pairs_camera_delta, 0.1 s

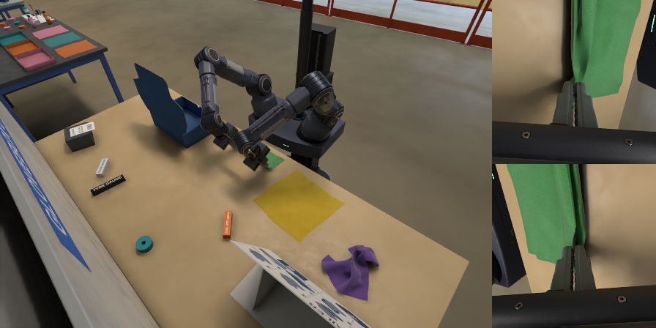R -51 -87 1304, 40 37 84, -59 80 -7, 2. L 81 3 1202, 40 37 84, 60 -80 7, 2. Base. Camera 1675, -6 -71 -70

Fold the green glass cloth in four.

R: position x=-10 y=+8 z=-6 rotation rx=+0.5 ry=+0.1 rz=-0.2 grip=-2 | L: position x=-10 y=+7 z=-6 rotation rx=-0.1 ry=+0.2 rz=-0.2 grip=-2 | base forward=+0 left=+0 turn_left=+0.0
